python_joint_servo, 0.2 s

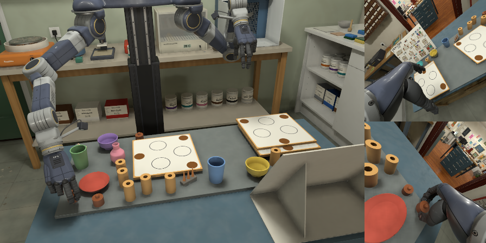R joints 38 66 -83 46 78 -42 -16, 675 -276 57, 0 0 -100, 94 35 0, 27, tips 15 25 124, 24 67 125, 6 68 125, -10 40 59, -21 40 54. L joints -76 -57 134 129 79 -106 6, 300 380 301, 0 0 -100, -100 0 0, 96, tips 15 12 123, 23 -106 124, 6 -106 125, -10 -40 66, -21 -39 60. Torso joints 644. Base. Camera 1370 -43 649, -86 14 -48, 18 98 -3
right.servo_j([0.666, 1.149, -1.451, 0.809, 1.355, -0.734, -0.286])
right.gripper.move(0.027)
right.move_thumb(0.015, 0.025, 0.124)
right.move_index(0.024, 0.067, 0.125)
right.move_middle(0.006, 0.068, 0.125)
right.move_ring(-0.010, 0.040, 0.059)
right.move_little(-0.021, 0.040, 0.054)
left.servo_j([-1.332, -0.997, 2.333, 2.252, 1.379, -1.846, 0.105])
left.gripper.move(0.096)
left.move_thumb(0.015, 0.012, 0.123)
left.move_index(0.023, -0.106, 0.124)
left.move_middle(0.006, -0.106, 0.125)
left.move_ring(-0.010, -0.040, 0.066)
left.move_little(-0.021, -0.039, 0.060)
torso.move(0.644)
base.move(0.000, 0.000, 0.000)

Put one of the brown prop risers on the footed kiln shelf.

right.servo_j([0.666, 1.171, -1.483, 0.950, 1.255, -0.764, -0.104])
right.gripper.move(0.013)
right.move_thumb(0.016, 0.038, 0.121)
right.move_index(0.023, 0.060, 0.123)
right.move_middle(0.006, 0.062, 0.123)
right.move_ring(-0.010, 0.041, 0.057)
right.move_little(-0.021, 0.040, 0.053)
left.move_little(-0.021, -0.038, 0.060)
